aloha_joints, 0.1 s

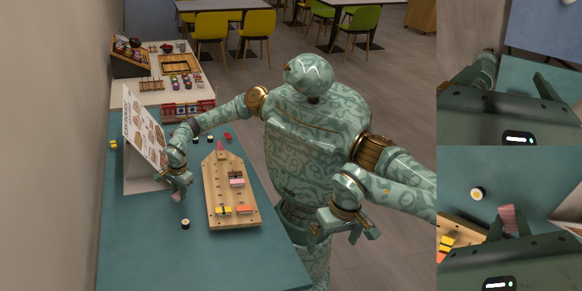R joints 62 45 -46 106 118 -138 -92, 500 -269 847, 0 0 -100, 18 -98 0, 28. L joints 121 65 -88 116 152 -129 159, 439 304 1031, 0 0 -100, 87 -50 0, 110. Torso joints 238. Base. Camera 1033 485 1713, -57 -59 -57, -72 69 1
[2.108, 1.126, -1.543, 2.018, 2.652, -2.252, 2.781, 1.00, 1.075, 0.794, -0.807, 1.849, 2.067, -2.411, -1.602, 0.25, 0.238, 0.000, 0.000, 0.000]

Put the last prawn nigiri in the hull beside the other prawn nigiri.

[2.108, 1.126, -1.542, 2.019, 2.652, -2.252, 2.781, 1.00, 1.195, 0.868, -0.955, 2.024, 2.177, -2.354, -1.161, 0.20, 0.238, 0.000, 0.000, 0.000]
